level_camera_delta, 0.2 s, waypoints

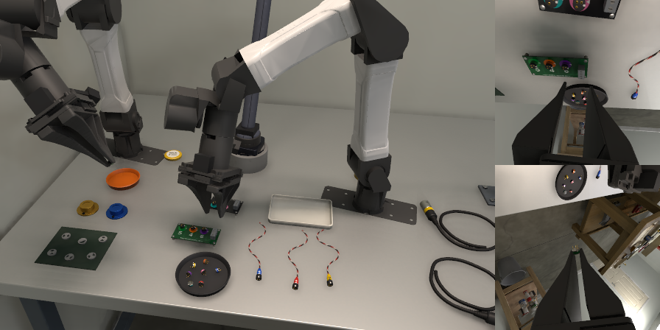R -213 349 532, 59 70 -40, 81 -51 30, 7. L -55 505 597, -17 90 -41, 92 -1 -40, 27. Camera 563, 1 56 83, 100 -1 0

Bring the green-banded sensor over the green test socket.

R500500500500500500497 L499498497497485502500
